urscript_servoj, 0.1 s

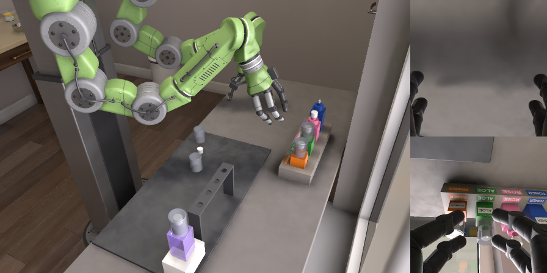R joints -25 -1 57 76 117 136 61, 569 -31 910, 46 -1 -89, 5 100 1, 32, tips 18 -24 146, 18 24 146, -18 24 147, -18 -24 147. L joints 12 -33 80 67 129 151 -61, 430 228 801, 3 -17 -98, 99 16 0, 126, tips 18 74 147, 18 -74 147, -18 -74 147, -18 74 147. Torso joints 603. Base. Camera 687 -863 1453, -31 74 -59, 94 34 -6
servoj([-0.4297, -0.0142, 0.9908, 1.3283, 2.0400, 2.3649, 1.0563]) # right
rq_move(191) # right
set_thumb([0.018, -0.024, 0.146]) # right
set_index([0.018, 0.024, 0.146]) # right
set_middle([-0.018, 0.024, 0.147]) # right
set_ring([-0.018, -0.024, 0.147]) # right
servoj([0.2106, -0.5824, 1.3961, 1.1729, 2.2439, 2.6287, -1.0576]) # left
rq_move(0) # left
set_thumb([0.018, 0.074, 0.147]) # left
set_index([0.018, -0.074, 0.147]) # left
set_middle([-0.018, -0.074, 0.147]) # left
set_ring([-0.018, 0.074, 0.147]) # left
set_torso([0.603])
set_base([0.000, 0.000, 0.0000])

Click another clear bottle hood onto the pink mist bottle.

servoj([-0.4161, -0.2278, 1.0998, 1.4487, 1.9588, 2.4775, 0.9892]) # right
rq_move(184) # right
set_thumb([0.018, -0.025, 0.146]) # right
set_index([0.018, 0.025, 0.146]) # right
set_middle([-0.018, 0.025, 0.147]) # right
set_ring([-0.018, -0.025, 0.147]) # right
servoj([0.2095, -0.5822, 1.3950, 1.1743, 2.2436, 2.6273, -1.0559]) # left
set_base([0.000, 0.000, -0.0002])
